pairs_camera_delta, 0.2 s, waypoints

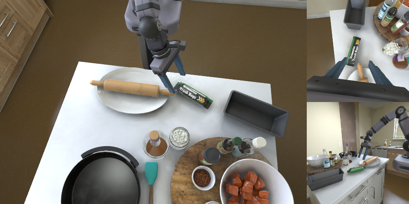R 101 -86 762, 41 54 74, -49 81 -31, 86. Camera 807, -5 -38 -92

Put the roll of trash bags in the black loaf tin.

position x=+47 y=+5 z=-2 rotation rx=+0.1 ry=+2.5 rz=+3.3
